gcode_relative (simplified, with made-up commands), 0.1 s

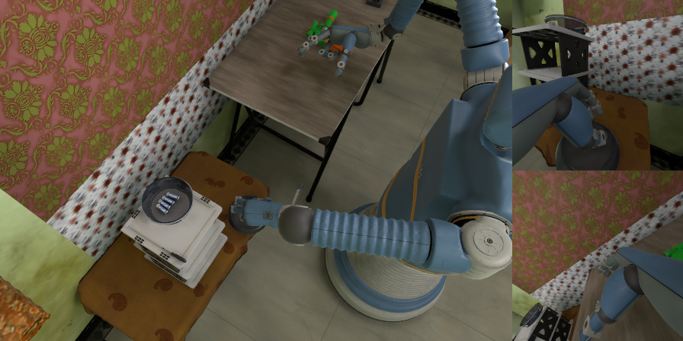R 576 -418 483, 38 85 -36, 91 -42 -2, 154, tips 26 -18 196, 41 167 199, 11 168 200, -18 65 107. L 707 104 90, 49 -40 -77, -82 -51 -26, 44, tips 27 -40 198, 41 -110 200, 11 -110 199, -18 -64 107. Camera 460 731 1587, 15 -46 -87, -94 -33 1

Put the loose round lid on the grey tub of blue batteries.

T2 G91 G1 X-8.3 Y3.3 Z0.5 A2.6 B-2.5 C-1.5 S44.5
